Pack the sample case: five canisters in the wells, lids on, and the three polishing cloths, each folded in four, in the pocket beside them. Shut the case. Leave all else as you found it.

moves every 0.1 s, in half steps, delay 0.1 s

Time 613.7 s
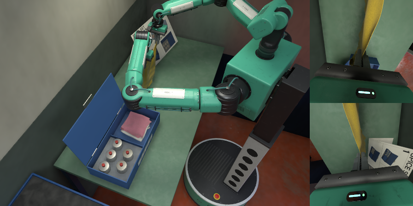C551 R502744568497600498407498537002e596670581 L483750520499600504593502464002e478706426

R534522488501500504500 L534522488501500504500
R535520487501500504500 L535520487502500503500
R540518487 L538516485502500503500
R544514483502500503500 L543514482501500504500
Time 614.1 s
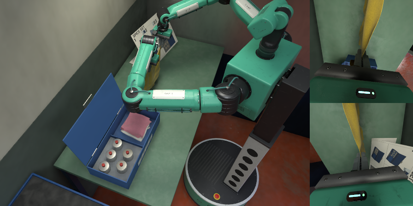C551 R509749566494600499407495537002e601669585 L490755518496600505593505464002e478708424

R548510481 L548512481501500504500
R548508481501500504500 L549510482
R548508481e525488511 L547508484501500502500
R547510484501500504500 L547508484502500503500
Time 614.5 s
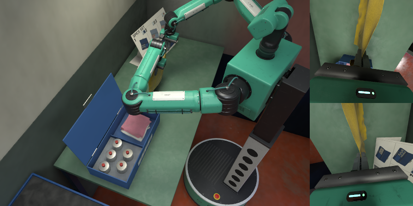C551 R519752562491600500407491537002e608667589 L500758514493600506593508464002e478710422

R546510482 L546508482501500504500
R548510481501500502500 L546510482501500504500
R546508482502500503500 L546510482
R546508482 L548510481501500502500
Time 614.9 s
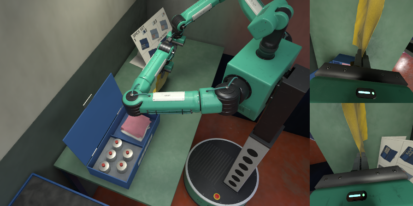C551 R529754558488599501408489537002e614664592 L509760510490599507593511465002e478712421

R546510482500500503500 L546510482501500504500
R546518482500500503500 L546518482
R546524482501500502500 L544524483
R544532483 L543530484
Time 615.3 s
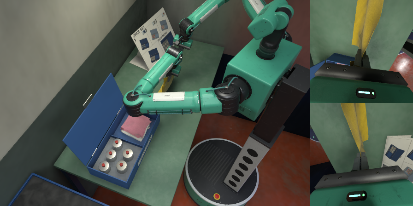C551 R538758554486599502408487537002e620663594 L519764506488599507593514465002e479714423

R542536483e502506503 L542536483
R542538483 L542538483
R542538483 L542538483e504518509
R544540483e506528513 L543538484e507522510
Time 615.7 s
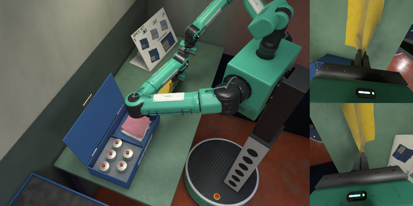C551 R547766551486599502408486537002e622663595 L528772503488599507593513465002e480719424

R543540484e512546521 L543538484e509528509
R540538484e511546519 L542538483
R540536484e506536513 L540538484
R540538484e512542516 L540538484
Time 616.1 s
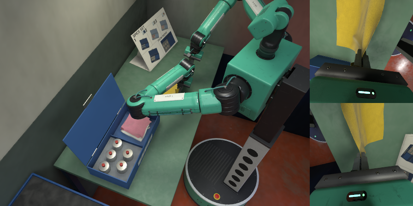C551 R555774548486599502408486537002e624671599 L536780500488599507593513465002e481725426

R539536482e512552516 L540536484
R538536485e513546515 L538536485503500500500
R538536485 L537538486
R537538483 L536538485
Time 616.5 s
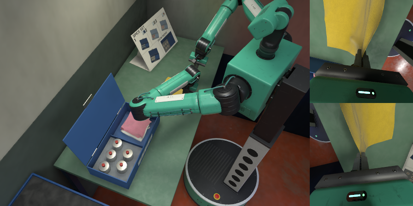C551 R563782545486599502408486537002e626680602 L544788497488599508593514465002e484732429

R536536485e509542509 L534534483
R531528488e514544510 L530528486
R523520491e513536508 L523520491
R513510494e508524504 L514510495
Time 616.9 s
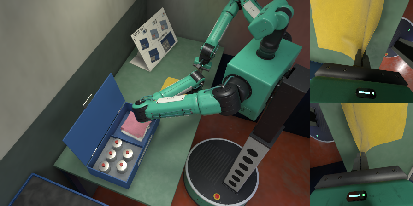C551 R570790542486599502408486537002e629688604 L551796494488599508593514465002e487738430

hold
hold
hold
hold
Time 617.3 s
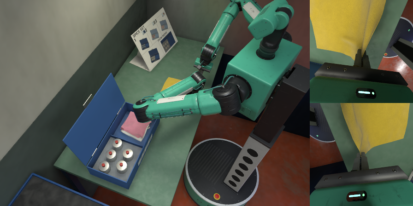C551 R572791541486599502408486537002e630691605 L552798494488599508593514465002e488740431

hold
R499498498 L500500497
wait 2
L499498498
hold
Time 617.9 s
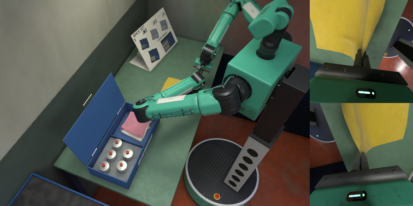C551 R571791541486599502408486537002e629691604 L552798494488599508593514465002e488739431

L502498499
hold
R497498500 L499498498499500498500
R490498503498498494500 L488496501497500495500
R479494508496498488500 L476492505495502489500
